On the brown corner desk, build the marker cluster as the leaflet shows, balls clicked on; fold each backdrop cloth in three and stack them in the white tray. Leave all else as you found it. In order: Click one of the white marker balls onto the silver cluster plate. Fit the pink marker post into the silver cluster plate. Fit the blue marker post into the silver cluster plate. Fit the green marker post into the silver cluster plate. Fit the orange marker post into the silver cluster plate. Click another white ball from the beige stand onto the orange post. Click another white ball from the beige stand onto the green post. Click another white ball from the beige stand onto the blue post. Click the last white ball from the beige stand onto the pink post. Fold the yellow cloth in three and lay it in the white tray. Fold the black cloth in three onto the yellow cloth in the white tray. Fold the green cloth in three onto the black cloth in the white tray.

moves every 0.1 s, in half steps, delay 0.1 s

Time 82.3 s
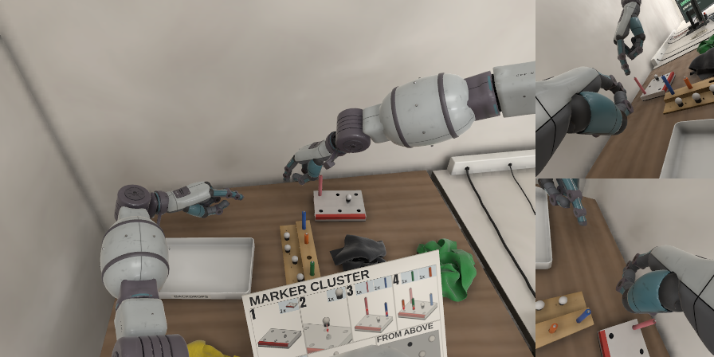C541 R520687454502600499426502567000t545596617i540636650m508550581e634582397 L454700444543586526426550455000t544404617i540364650m508450580e442661316

R481498473
R489496487
hold
R500500500
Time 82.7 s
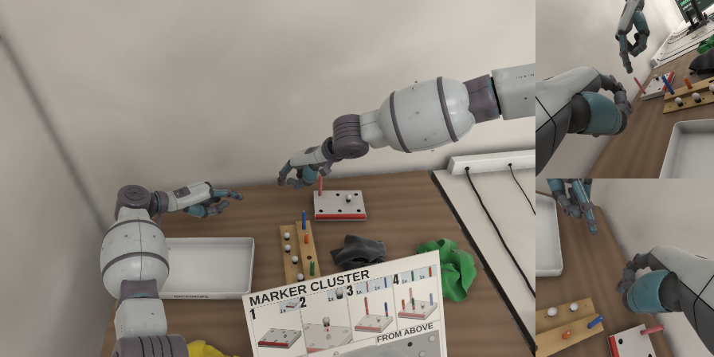C541 R517686449500600500425500566000t545596617i540636650m508550581e634582397 L454700444543586526426550454000t544404617i540364650m508450580e442661316

hold
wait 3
R499498502
hold
hold
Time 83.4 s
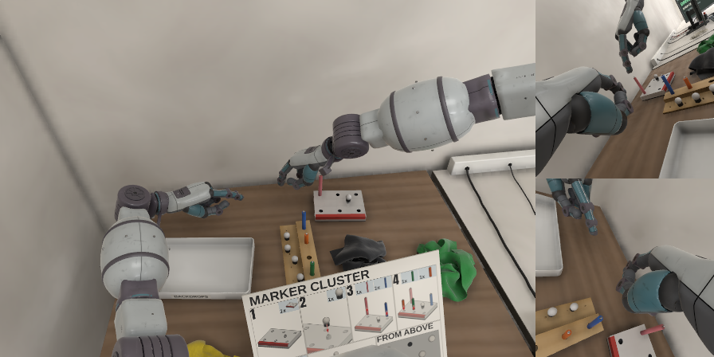C541 R517686449500600500425500566000t545596617i540636650m508550581e634582397 L454700444543586526426550454000t544404617i540364650m508450580e442661316

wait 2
Rt499492510i497499501
Rt496468528i491498502m500501504
Rt488424538i486495503m500502506
Rt484416526i490492503m500503510
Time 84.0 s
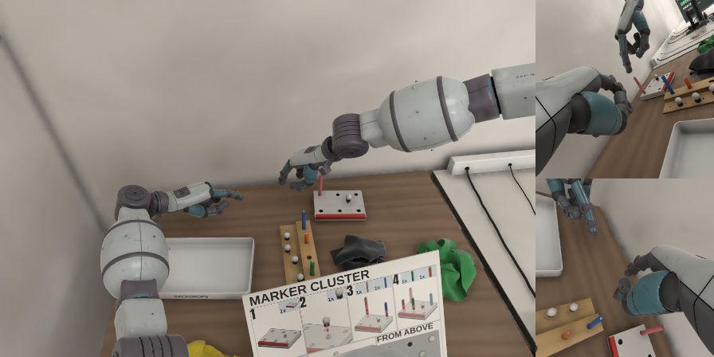C541 R517686449500600500425500566000t542576637i534635651m508550583e634582397 L454700444543586526426550454000t544404617i540364650m508450580e442661316

Rt485433508i492495501m500503508
Rt488462497i495498500m500503506
Rt492480496
Rt496489497
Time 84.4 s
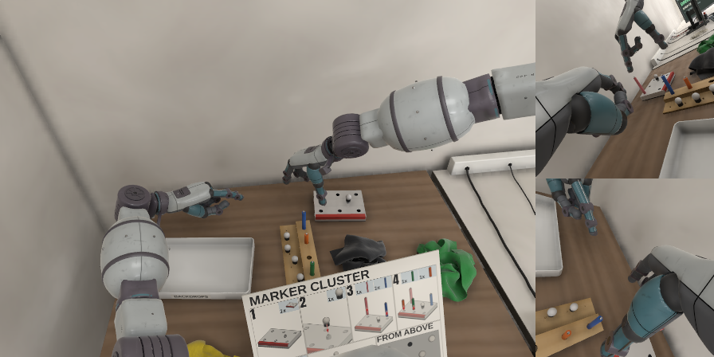C541 R517686449500600500425500566076t524495654i523629653m508554592e634582397 L454700444543586526426550454000t544404617i540364650m508450580e442661316

Rt498494498
hold
hold
Rt500499500
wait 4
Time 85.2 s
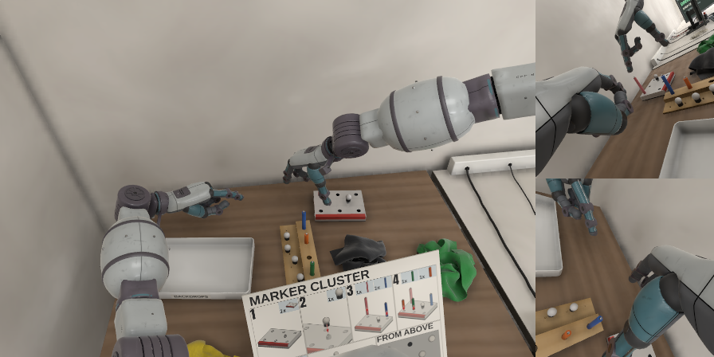C541 R517686449500600500425500566085t521486652i522629653m508554593e634582397 L454700444543586526426550454000t544404617i540364650m508450580e442661316

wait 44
R500502500t500503501i499497501
R501506498t500502501i499491502
R499512497t500504501i499490502
R499516497t500507501i500492501
R498516496t500509501i500495500
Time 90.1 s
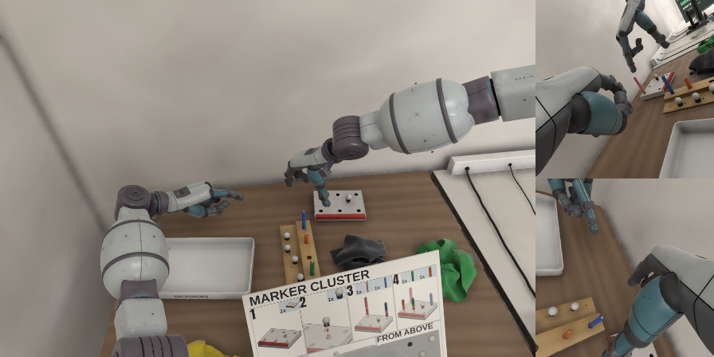C541 R517687449500600500425500566078t521489653i521621655m508554593e634583397 L454700444543586526426550454000t544404617i540364650m508450580e442661316

R499516495t500510500i500495500
R499518495t500510500i500493500
R500518496t500510500i500491500
R499518497t500510500i500490500
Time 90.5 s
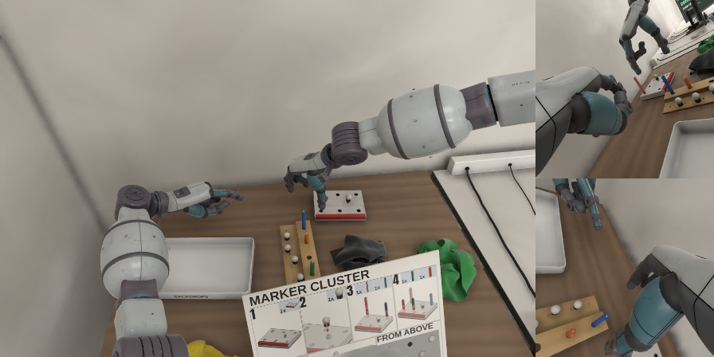C541 R517691448500600500425500566060t521503653i521612655m508554593e634585397 L454700444543586526426550454000t544404617i540364650m508450580e442661316

R499516497t500510500i500490500
R499518495t500510500i500489500
R499516495t500509500i500489500e496506500
R500518496t500509500i501489500e496506500
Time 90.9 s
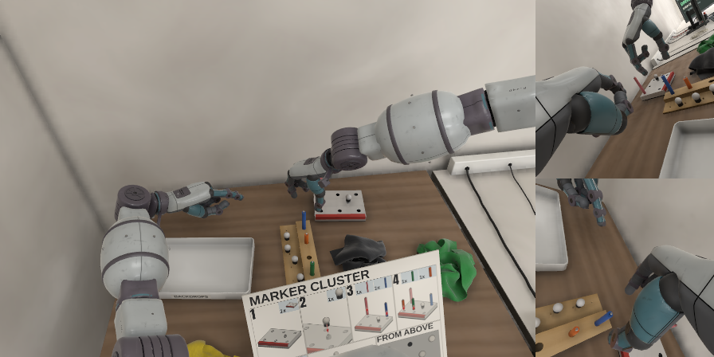C541 R516695447500600500425500566041t521515654i521598655m508554593e633588397 L454700444543587526426550454000t544404617i540364650m508450580e442661316

R499516497t500509500i501489500
R499516497t500509500i501489500
R498508499t500510500i501489500
Rt500510500i501494500
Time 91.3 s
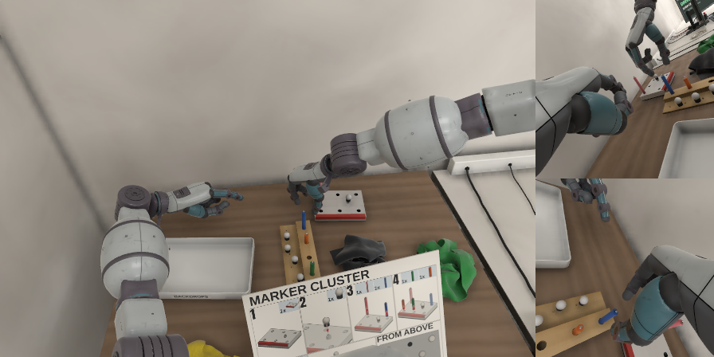C541 R516698447500600500425500566023t521526654i523585655m508554593e632590397 L454700444543587526426550454000t544404617i540364650m508450580e442661316

Rt500502499i500496499
Rt501511497i502487497m500500497
R500502500t500502500i500499500m501500500
Rt500502501m500500501
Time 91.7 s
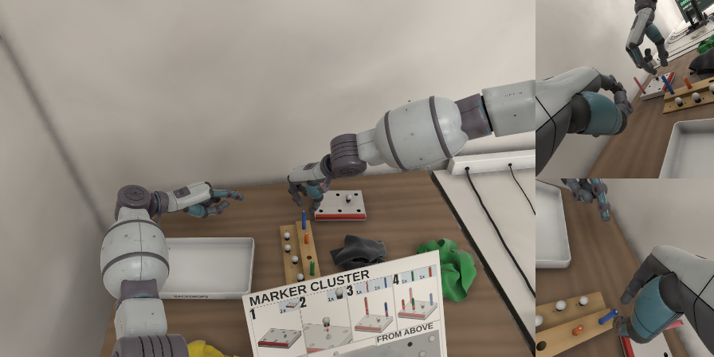C541 R516698446500600500425500566007t522536652i524574653m508554591e632590397 L454700444543586526426550454000t544404617i540364650m508450580e442661316

Rt500499501i500502501m500500501
Rt500499500i500502500m500500501
Rt500501500
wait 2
R500506500
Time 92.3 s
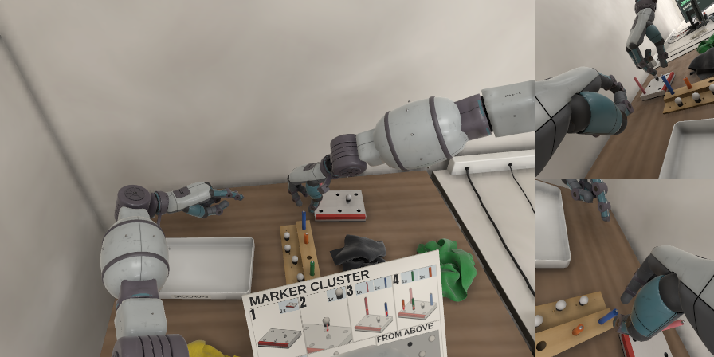C541 R516698447500600500425500566010t522536653i524579654m509554593e632590397 L454700444543586526426550454000t544404617i540364650m508450580e442661316

R500512500t500501500
R498522499t500503499i500499500m500500499
R497528501t500507498i500495499m500500497
R498532499t499500500i499502500m500500499
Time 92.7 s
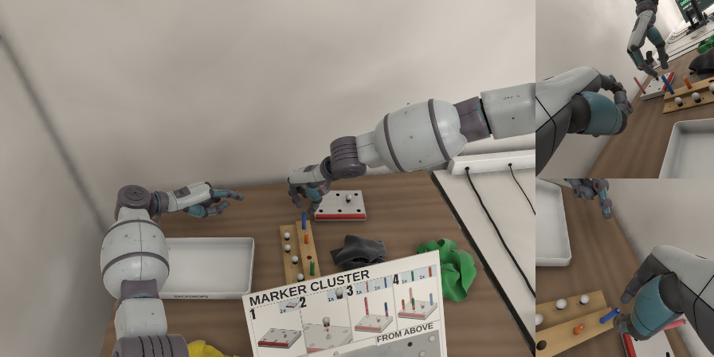C541 R516701447500600500425500566009t522537653i524579654m509554593e632592397 L454700444543587526426550454000t544404617i540364650m508450580e442661316

R498528499t500503500i500498500
R498524499t501507498i501493498m500500497
R497518501t501512497i502488497e493506500
Rt499495501i499504501m500500502
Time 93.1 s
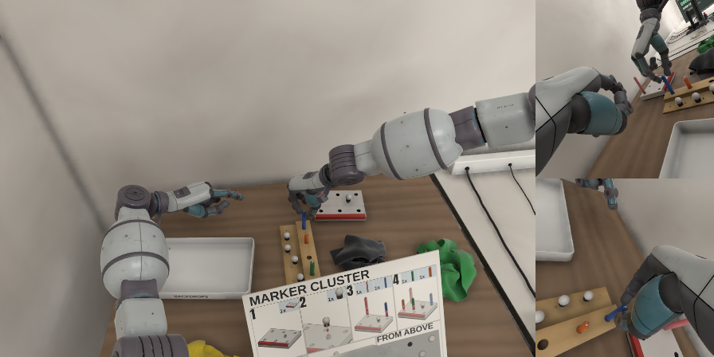C541 R516707446500600500425500566002t522542652i524575654m509554591e630596397 L454700444543587526426550454000t544404617i540364650m508450580e442661316

R500504500t499492502i499507502m500500503
Rt499491502i499508502
Rt500497501i500502501m500500501
hold
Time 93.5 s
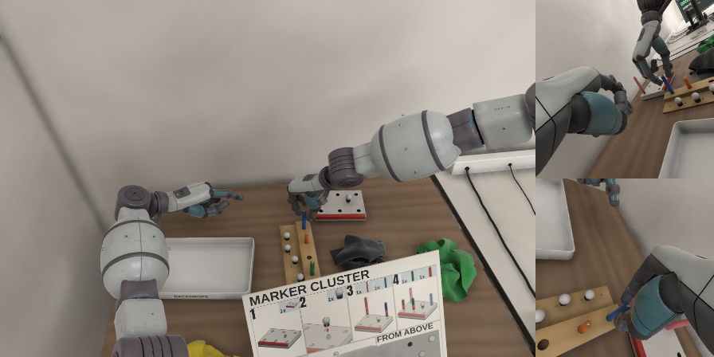C541 R516708446500600500425500566009t521537653i523579655m509554592e630597397 L454700444543587526426550454000t544404617i540364650m508450580e442661316

hold
Rt500503500i500498500
Rt500506500i500494500
Rt500507500i500493500
Rt500506500i501493500
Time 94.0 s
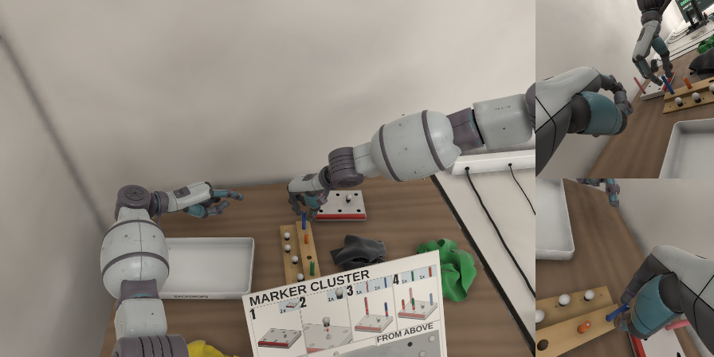C541 R516708447500600500425500566006t521539654i523577656m509554593e630596397 L454700444543586526426550454000t544404617i540364650m508450580e442661316

Rt500506500i501493500
Rt501502499i501496499
Rt501507497i501492497m500500498
Rt501511496i502489495m500499496
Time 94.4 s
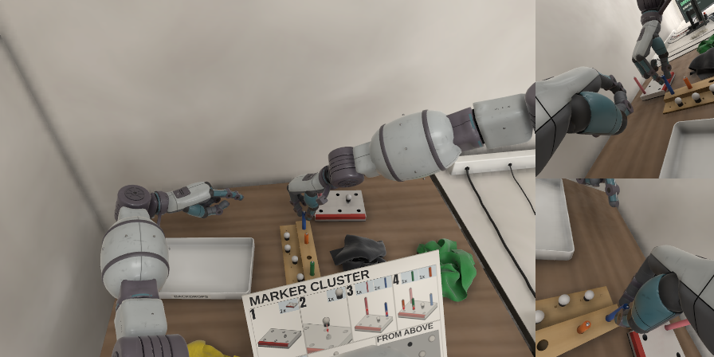C541 R516708447500600500425500566000t521543654i524572656m509554593e630596397 L454700444543586526426550454000t544404617i540364650m508450580e442661316

Rt501513496i502488496
Ri502488496m500500496
Rm500500496
Rm500500496
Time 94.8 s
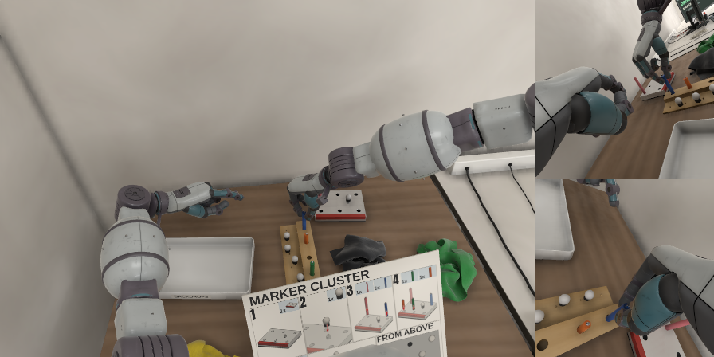C541 R516708447500600500425500566000t521544653i524571655m509553589e630596397 L454700444543586526426550454000t544404617i540364650m508450580e442661316

Rm500500496
hold
Rm500500496
hold
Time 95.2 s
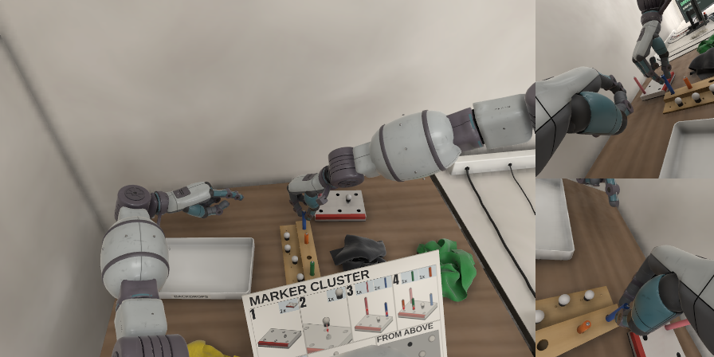C541 R516708447500600500425500566000t521544653i524571655m509554583e630596397 L454700444543586526426550454000t544404617i540364650m508450580e442661316

R500496500
R500490500m500501498
R500486500
R500484500
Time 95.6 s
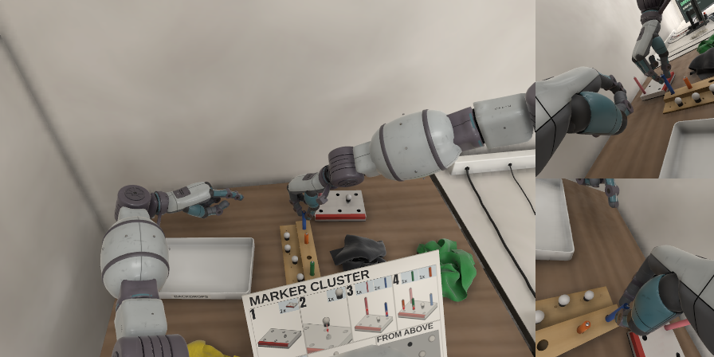C541 R516707447500600500425500566000t521544653i524571655m509554580e630596397 L454700444543586526426550454000t544404617i540364650m508450580e442661316

R500486500
R500486500
R500482500
R500472500
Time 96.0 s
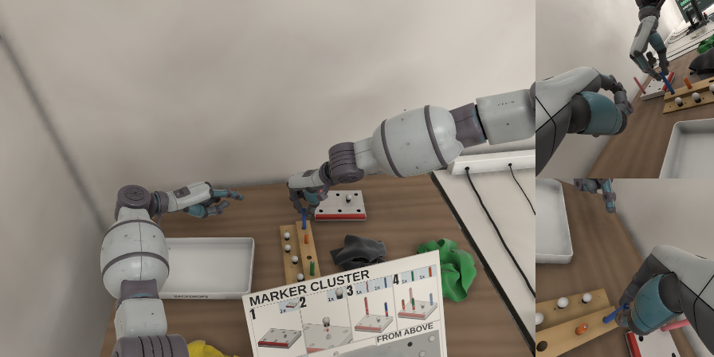C541 R516704447500600500425500566000t521544653i524571655m509555579e631594397 L454700444543586526426550454000t544404617i540364650m508450580e442661316

R500458500
R502446501e509460501
R511450509e514458499
R523464516e520468498
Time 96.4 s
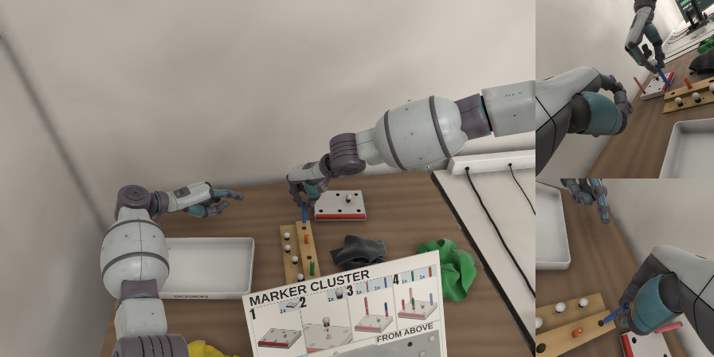C541 R516696447500600500425500566000t521544653i524571655m509555579e633589397 L454700444543586526426550454000t544404617i540364650m508450580e442661316

R537484524e525482496
R547492535e528488496
R553496540499502502500e527490493
R554500539e527494493
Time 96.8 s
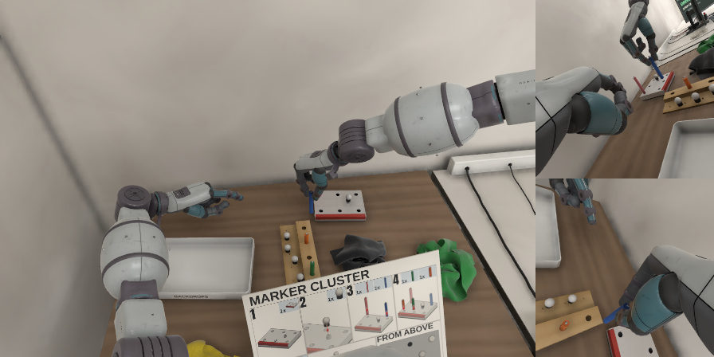C541 R522691451500600500425500566000t521544653i524571655m509555579e637584396 L454700444543586526426550454000t544404617i540364650m508450580e442661316

R551498539500502500500e525494494
R552502538500502500500e525498494
R552500538e525498494
R553498540502502501500e525496494
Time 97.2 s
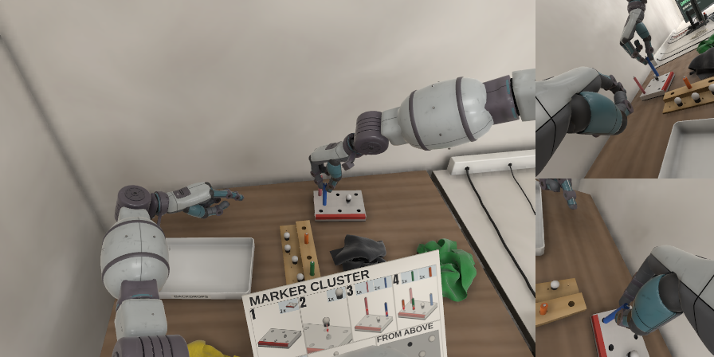C541 R533691459500600500426500567000t521544653i524571655m509555579e643583395 L454700444543587526426550454000t544404617i540364650m508450580e442661316

R554502539
R554502539500502500500
R551496539500502500500
R552500538
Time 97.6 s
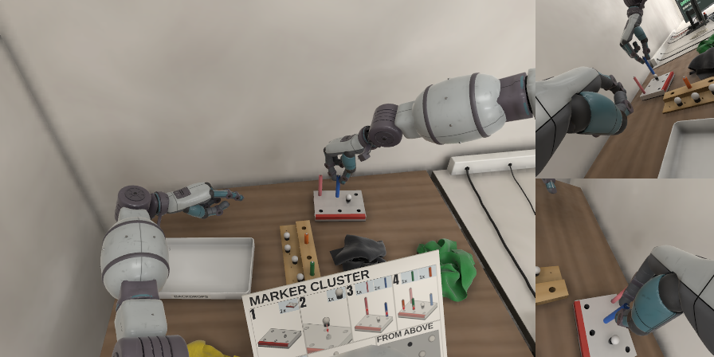C541 R544691468499600500427499568000t521544653i524571655m509555579e648583394 L454700444543587526426550454000t544404617i540364650m508450580e442661316

R552502538500502500500e518508492
R552500538e517508494
R547504535500502500500
R543518530500502500500
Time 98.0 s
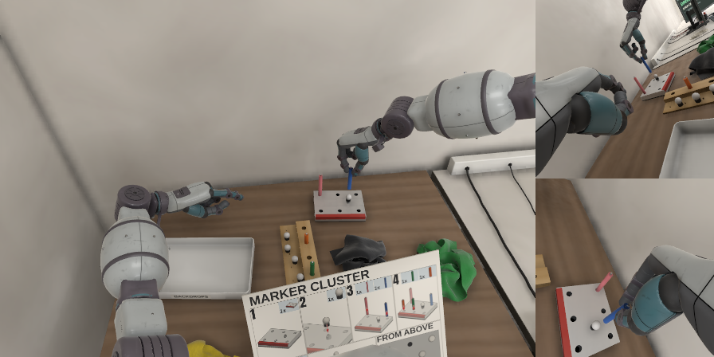C541 R553691474499600500428499569000t521544653i524571655m509555579e652585392 L454700444543586526426550454000t544404617i540364650m508450580e442661316

R527532521
R513546510
R503552502
R500542500e486518504
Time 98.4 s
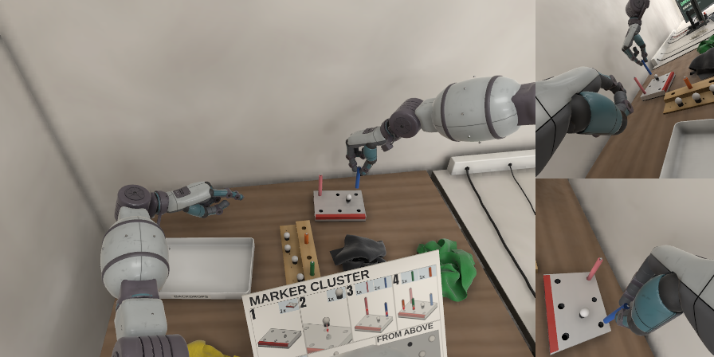C541 R561695480499600500428499570000t521544653i524571655m509555579e653591391 L454700444543587527426550454000t544404617i540364650m508450580e442661316

R499522502
hold
hold
hold
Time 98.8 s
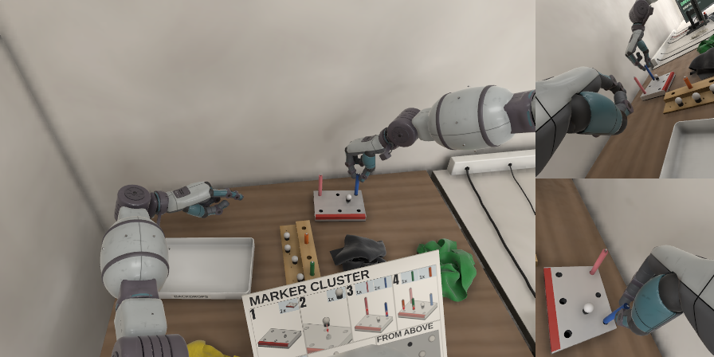C541 R561703480499600500428499570000t521544653i524571655m509555579e651594392 L454700444543586526426550454000t544404617i540364650m508450580e442661316

R501502503
R500504504
R501506503
R499506502t503512496m500501499
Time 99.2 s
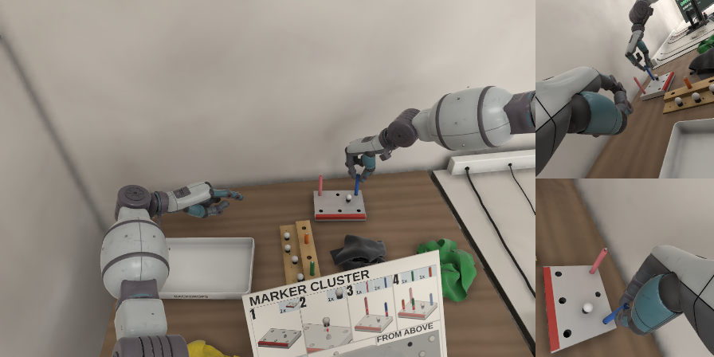C541 R561703481499600500428499570000t521544653i524571655m509555579e651595392 L454700444543587526426550454000t544404617i540364650m508450580e442661316

R500506500
R500506500
R500508500
R500508500
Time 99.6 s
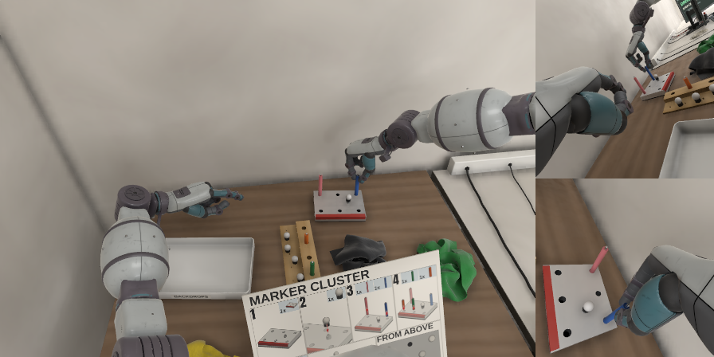C541 R561704481499600500428499570000t522545653i524571655m509556578e651596392 L454700444543586526426550454000t544404617i540364650m508450580e442661316

hold
hold
hold
R500504500
R500508500
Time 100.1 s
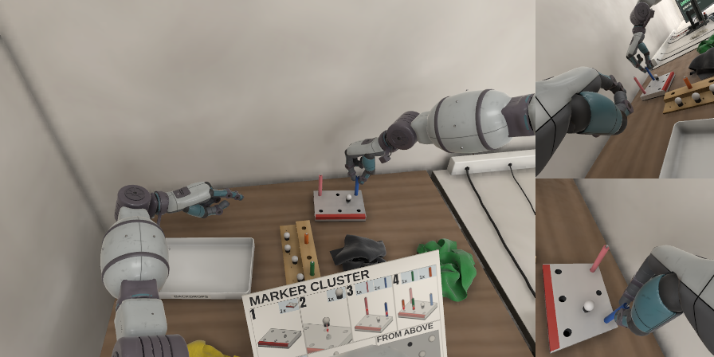C541 R561705481499600501428499570000t522545653i524571655m509556578e651596392 L454700444543586526426550454000t544404617i540364650m508450580e442661316

R500512500t501511497
R500510500
R500510500
R500508500
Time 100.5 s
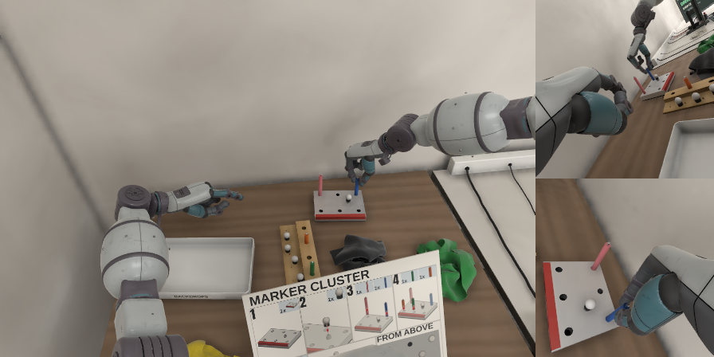C541 R561707481499600500428499570000t522544653i524571655m509556578e650598392 L454700444543587526426550454000t544404617i540364650m508450580e442661316

hold
hold
hold
R500500500
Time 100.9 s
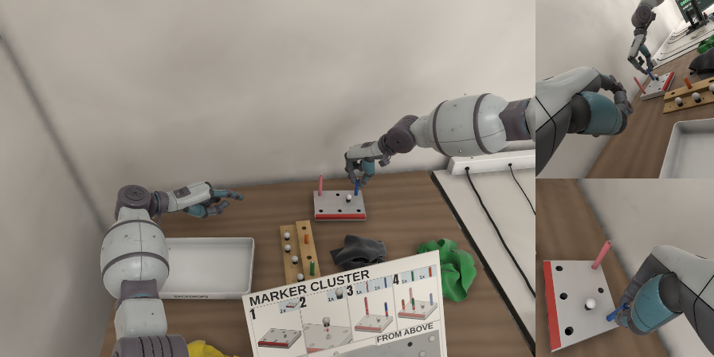C541 R561708481499600500428499570000t522544653i524571655m509556578e650598392 L454700444543586526426550454000t544404617i540364650m508450580e442661316

Rt501515495i502484494m500500501
R500504500t502524491i504476490
R501506498t503529488i506470487
hold
hold
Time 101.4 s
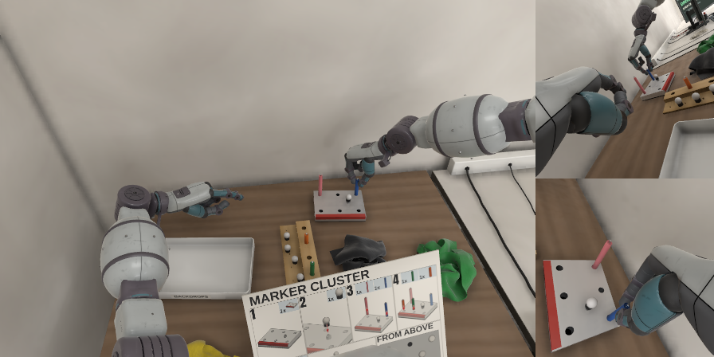C541 R561709481499600501428499570000t521545653i524570655m509556579e650599392 L454700444543586526426550454000t544404617i540364650m508450580e442661316

Rm500500499
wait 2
R500506500
R500510500
hold
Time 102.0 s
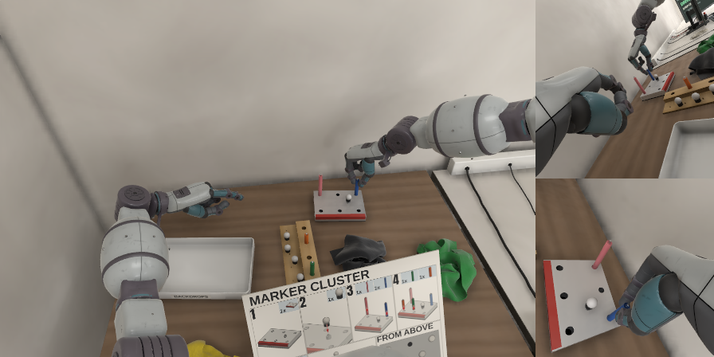C541 R561709481499600501428499570000t521545653i524571655m509556578e650599392 L454700444543586526426550454000t544404617i540364650m508450580e442661316

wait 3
R501512498
R501516498
hold
hold
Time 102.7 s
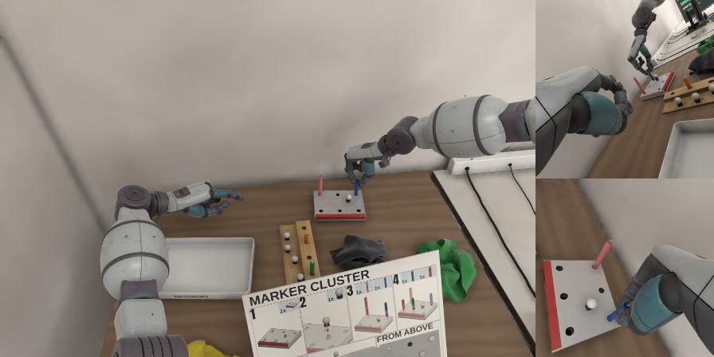C541 R561709481499600501429498570000t521546653i524571655m509556578e650599392 L454700444543586526426550454000t544404617i540364650m508450580e442661316

hold
R503520499
R503522499
hold
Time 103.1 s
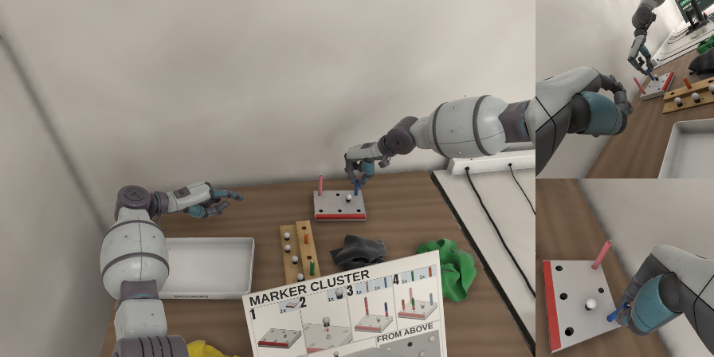C541 R561709481499600501429498570000t521546652i524571655m509556578e650599392 L454700444543586526426550454000t544404617i540364650m508450580e442661316

hold
hold
R502526497
R502528497
R504528498
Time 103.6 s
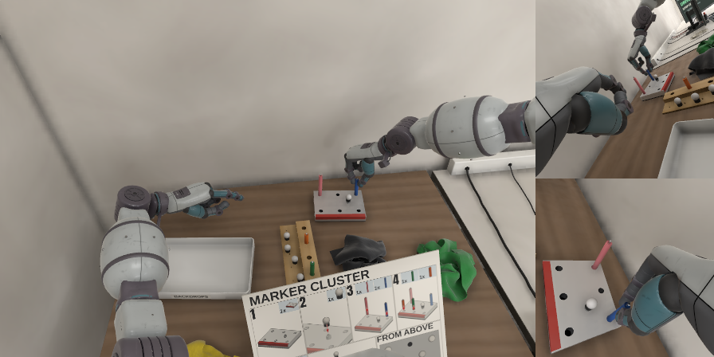C541 R561709481498600501429498570000t521546652i524571655m509556578e649600392 L454700444543586526426550454000t544404617i540364650m508450580e442661316

R504528498
hold
hold
R504532498
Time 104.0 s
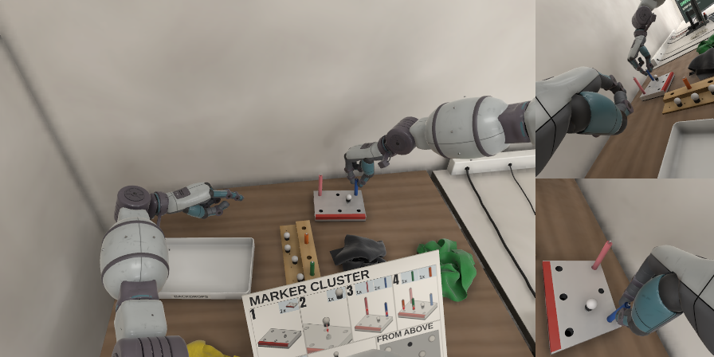C541 R561709481498600501429498570000t521546652i524571655m509556578e649600392 L454700444543586527426550455000t544404617i540364650m508450580e442661316

R504534498
hold
R505534496
hold
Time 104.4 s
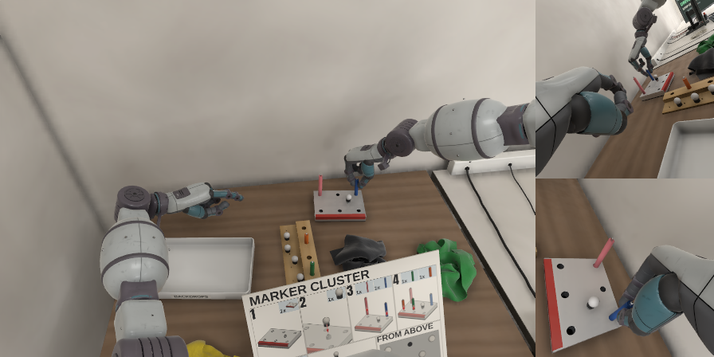C541 R561712480499600501428499570000t518546652i524571655m509556578e649601392 L454700444543587526426550454000t544404617i540364650m508450580e442661316

hold
R504506498
R504502498
R503498499
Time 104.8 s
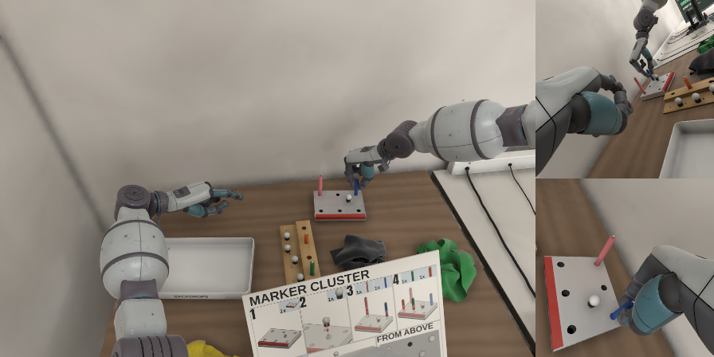C541 R561712480499600501428499570000t518546652i524571655m509556578e649602392 L454700444543586527426550455000t544404617i540364650m508450580e442661316

R502496501e496488502
R500496500t509528489e496490502
hold
hold
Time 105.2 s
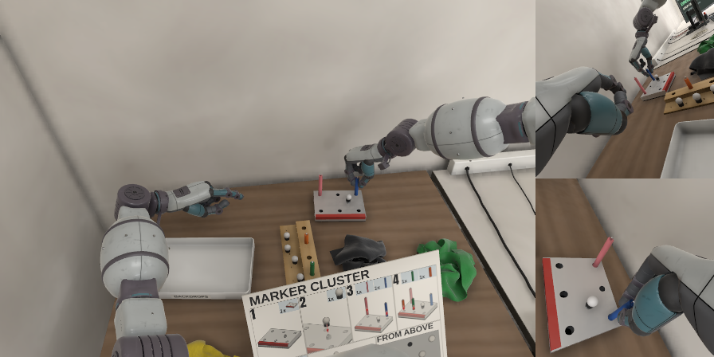C541 R561711481499600501428498570000t518546652i524570655m509556578e649600392 L454699445543586527426550455000t544404617i540364650m508450580e442661316

hold
hold
hold
R501506498
hold
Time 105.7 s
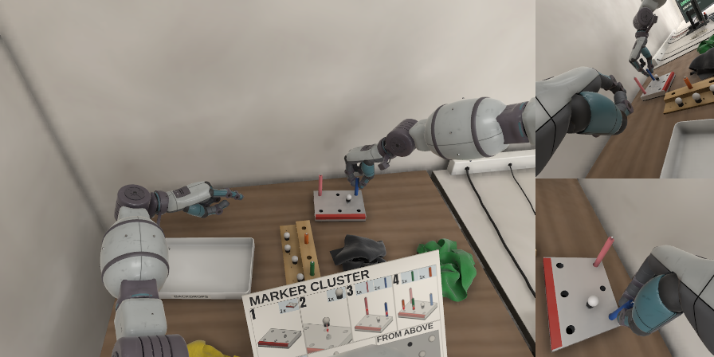C541 R561711481499600501428499570000t518546652i524570655m509556578e649600392 L454700444543586527426550454000t544404617i540364650m508450580e442661316

R501506498
R501504498
hold
hold
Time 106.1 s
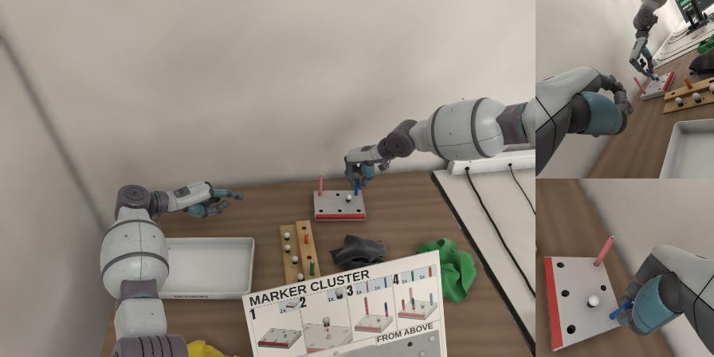C541 R561711480499600501428499570000t518546652i524570655m509556578e649600392 L454700444543586526426550454000t544404617i540364650m508450580e442661316

R503506499
R504508498
hold
hold
hold
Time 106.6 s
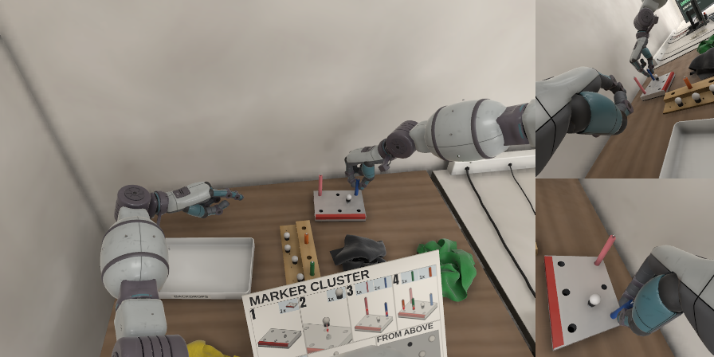C541 R561712480499600501428498570000t518546652i524570655m509556578e649601392 L454700444543586526426550454000t544404617i540364650m508450580e442661316

Rt505515495i503485494
Rt500499500i500499500
Ri500501500
hold
Rt501500500i500500499
Rt501499500i500500499
